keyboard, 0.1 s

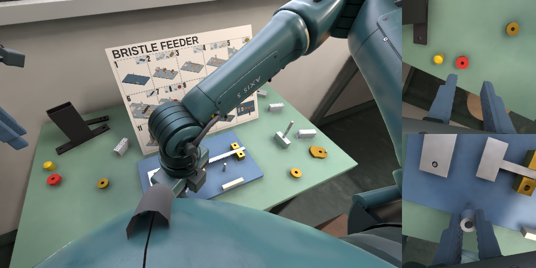R -35 389 159, 0 100 0, 60 0 80, 17. L -370 273 223, 0 100 0, 61 0 -79, 30. Base. Head -12 50. Camera 1257, 0 77 64, 100 0 0

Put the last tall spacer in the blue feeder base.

R> f6 x17
